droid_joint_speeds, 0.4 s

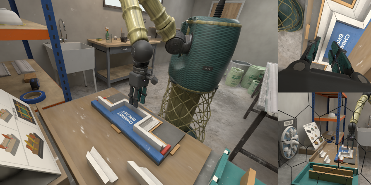R joints 158 40 -1 130 -64 -41 -18, 537 -385 110, 1 0 -100, 83 -56 1, 36. Torso joints 628. Camera 1048 -313 447, -86 -11 -49, -18 98 8

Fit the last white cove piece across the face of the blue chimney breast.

[0.36, 0.03, -0.06, 0.11, 0.16, -0.22, -0.10, 0.37, -0.002]
